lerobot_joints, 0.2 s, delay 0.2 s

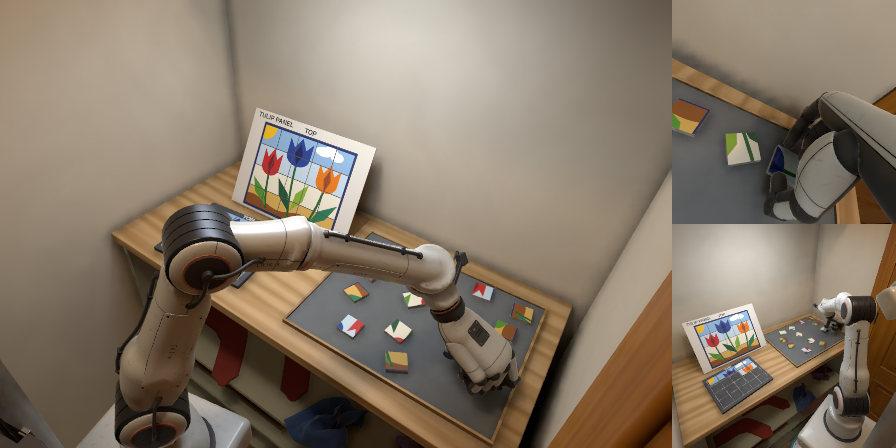R joints 47 16 102 -56 52 76, 417 -523 26, 12 -4 -99, -31 -95 0, 24, tips 24 33 155, 24 95 157, 9 62 98, -14 57 87, -30 57 79. Torso joints 357. Base. Camera -213 -435 858, 73 28 -62, 39 -92 4
{"j1.pos": 47.4, "j2.pos": 15.6, "j3.pos": 102.2, "j4.pos": -56.4, "j5.pos": 52.5, "j6.pos": 75.8, "grip.pos": 18, "thumb_x.pos": 23.6, "thumb_y.pos": 33.1, "thumb_z.pos": 155.3, "index_x.pos": 24.4, "index_y.pos": 95.1, "index_z.pos": 156.7, "middle_x.pos": 9.0, "middle_y.pos": 61.9, "middle_z.pos": 97.9, "ring_x.pos": -13.8, "ring_y.pos": 57.4, "ring_z.pos": 87.5, "little_x.pos": -30.1, "little_y.pos": 56.8, "little_z.pos": 79.1, "t1.pos": 357.2, "forward.pos": 0.0, "left.pos": 0.0, "turn_left.pos": 0.0}

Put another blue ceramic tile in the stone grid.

{"j1.pos": 40.9, "j2.pos": 8.9, "j3.pos": 107.6, "j4.pos": -58.0, "j5.pos": 57.4, "j6.pos": 78.0, "grip.pos": 7, "thumb_x.pos": 23.8, "thumb_y.pos": 40.5, "thumb_z.pos": 153.0, "index_x.pos": 25.4, "index_y.pos": 87.5, "index_z.pos": 154.2, "middle_x.pos": 9.1, "middle_y.pos": 62.0, "middle_z.pos": 91.3, "ring_x.pos": -14.7, "ring_y.pos": 58.8, "ring_z.pos": 81.1, "little_x.pos": -30.4, "little_y.pos": 58.5, "little_z.pos": 74.0, "t1.pos": 357.2, "forward.pos": 0.0, "left.pos": 0.0, "turn_left.pos": 0.0}
